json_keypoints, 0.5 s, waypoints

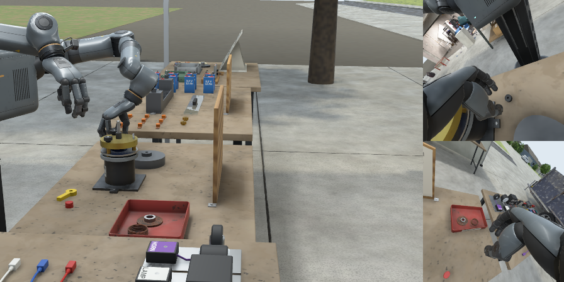R 604 -264 292, 1 1 -100, 93 -37 0, 33, tips 17 22 123, 26 71 124, 6 71 124, -13 40 67. L 460 114 110, 1 -1 -100, 70 71 0, 33, tips 17 -22 123, 26 -72 125, 6 -71 124, -13 -40 66. Base. Camera 1490 -1343 591, -40 87 -27, 91 42 1
{"right": {"points": [603.3, -265.1, 412.4, 579.4, -254.3, 292.3, 628.8, -274.0, 292.5], "thumb": [16.5, 21.7, 123.3], "index": [25.8, 71.3, 124.5], "middle": [5.6, 71.4, 124.5], "ring": [-13.1, 40.0, 66.5]}, "left": {"points": [459.5, 114.2, 229.9, 479.1, 132.6, 109.9, 441.5, 94.7, 109.8], "thumb": [17.3, -21.7, 123.3], "index": [25.8, -71.5, 124.7], "middle": [5.6, -71.4, 124.1], "ring": [-13.1, -39.9, 66.5]}, "base": [0.0, 0.0, 0.000]}

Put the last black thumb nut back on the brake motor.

{"right": {"points": [602.9, -264.6, 412.2, 579.1, -253.9, 292.1, 628.3, -273.4, 292.3], "thumb": [16.6, 21.7, 123.3], "index": [25.9, 71.2, 124.4], "middle": [5.6, 71.4, 125.0], "ring": [-13.1, 40.1, 66.6]}, "left": {"points": [436.8, 99.4, 190.7, 460.0, 113.7, 70.8, 414.8, 84.8, 70.6], "thumb": [17.8, -21.6, 123.3], "index": [26.3, -72.1, 124.7], "middle": [5.6, -72.2, 124.0], "ring": [-13.2, -39.8, 65.9]}, "base": [-0.1, 0.0, 0.001]}
